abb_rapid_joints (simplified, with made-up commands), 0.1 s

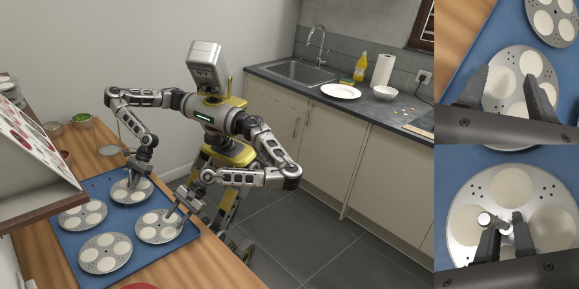R joints 103 34 -117 123 -129 70 101, 457 -108 56, 57 0 -82, 0 -100 0, 16. L joints 74 62 -79 117 56 -57 -111, 513 200 90, 62 -24 -75, 1 -95 31, 46. Torso joints 294. Base. Camera 1098 818 931, -68 -51 -52, -61 79 3
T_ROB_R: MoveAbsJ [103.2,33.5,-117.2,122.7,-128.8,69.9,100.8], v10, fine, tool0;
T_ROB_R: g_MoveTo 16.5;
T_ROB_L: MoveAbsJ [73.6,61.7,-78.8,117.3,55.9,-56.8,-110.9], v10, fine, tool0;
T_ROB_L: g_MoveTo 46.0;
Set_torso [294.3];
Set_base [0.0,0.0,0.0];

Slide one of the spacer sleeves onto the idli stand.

T_ROB_R: MoveAbsJ [103.3,33.6,-117.1,122.7,-128.6,70.0,100.8], v10, fine, tool0;
T_ROB_R: g_MoveTo 46.5;
